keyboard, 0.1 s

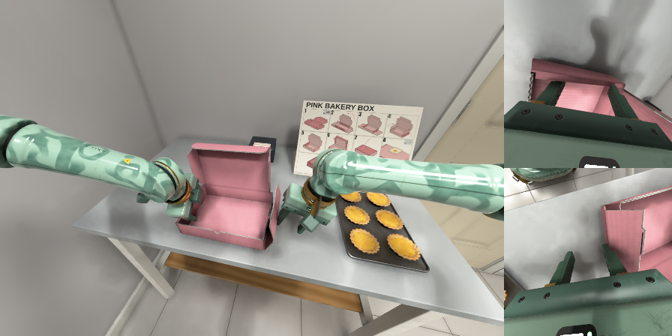R 103 394 269, -29 95 9, -93 -30 22, 52. L -176 412 353, 4 89 46, 7 -46 89, 78. Base. Head 12 37. Camera 457, 0 61 80, 100 0 0

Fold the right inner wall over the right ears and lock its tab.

R> a9 f1 w2 j3 z16 L> x1
